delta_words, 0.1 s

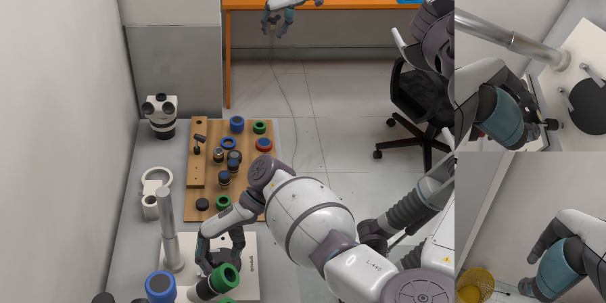R 163 840 1470, -18 98 3, -97 -18 16, 15, tips 22 33 154, 23 83 155, 9 55 93. L -16 933 559, 2 86 -51, 100 3 9, 14, tips 21 -39 153, 33 -73 155, 9 -73 154. Base. Camera 1893, 0 70 71, 100 0 0

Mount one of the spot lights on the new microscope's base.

R right 0 open 1t500500500i500500500m500500500 L down 4 near 1 tipaway 0 close 14t505472490i497516494m499511495 B500500500
